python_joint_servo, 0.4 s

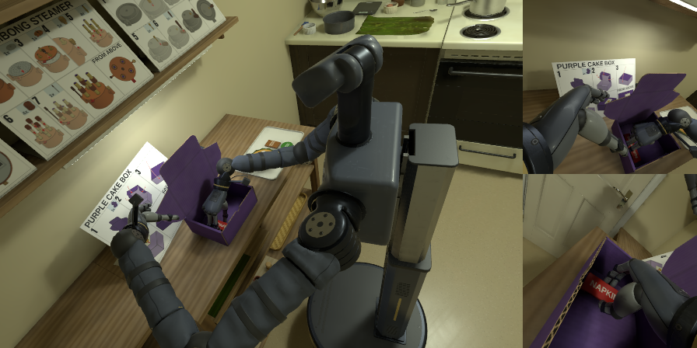R joints 36 14 -37 82 68 -67 -49, 540 21 25, 4 24 -97, 17 96 24, 35, tips 16 21 124, 24 71 126, 7 71 125, -10 43 56, -22 42 51. L joints 72 57 -63 95 104 -48 35, 595 166 281, -13 -73 -67, -98 17 0, 96, tips 15 12 123, 21 -106 124, 4 -106 125, -13 -107 122, -28 -104 102. Torso joints 738. Base. Camera -16 562 950, 36 -62 -70, -93 -31 -20
right.servo_j([0.620, 0.241, -0.652, 1.431, 1.193, -1.176, -0.851])
right.gripper.move(0.035)
right.move_thumb(0.016, 0.021, 0.124)
right.move_index(0.024, 0.071, 0.126)
right.move_middle(0.007, 0.071, 0.125)
right.move_ring(-0.010, 0.043, 0.056)
right.move_little(-0.022, 0.042, 0.051)
left.servo_j([1.262, 0.999, -1.108, 1.659, 1.815, -0.841, 0.610])
left.gripper.move(0.096)
left.move_thumb(0.015, 0.012, 0.123)
left.move_index(0.021, -0.106, 0.124)
left.move_middle(0.004, -0.106, 0.125)
left.move_ring(-0.013, -0.107, 0.122)
left.move_little(-0.028, -0.104, 0.102)
torso.move(0.738)
base.move(0.000, 0.000, 0.000)

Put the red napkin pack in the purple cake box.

right.servo_j([0.553, 0.243, -0.572, 1.424, 1.328, -1.112, -0.996])
right.gripper.move(0.040)
right.move_thumb(0.016, 0.019, 0.124)
right.move_index(0.024, 0.074, 0.126)
right.move_middle(0.007, 0.074, 0.125)
right.move_ring(-0.011, 0.042, 0.056)
